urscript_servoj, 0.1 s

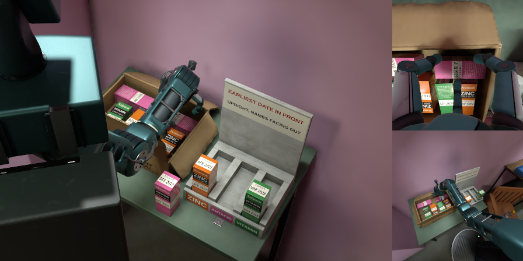R joints 43 28 71 36 -69 114, 514 -320 859, 14 -14 -98, -95 -28 -9, 72, tips 0 -44 152, 38 22 152, -38 22 152. Torso joints 722. Camera -525 -99 2002, 63 -17 -76, -22 -97 3
servoj([0.7444, 0.4867, 1.2459, 0.6225, -1.2043, 1.9841])
rq_move(131)
set_thumb([0.000, -0.044, 0.152])
set_index([0.038, 0.022, 0.152])
set_middle([-0.038, 0.022, 0.152])
set_torso([0.722])

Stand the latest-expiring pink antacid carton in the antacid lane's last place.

servoj([0.7462, 0.4850, 1.2288, 0.6305, -1.1902, 1.9798])
set_index([0.039, 0.022, 0.152])
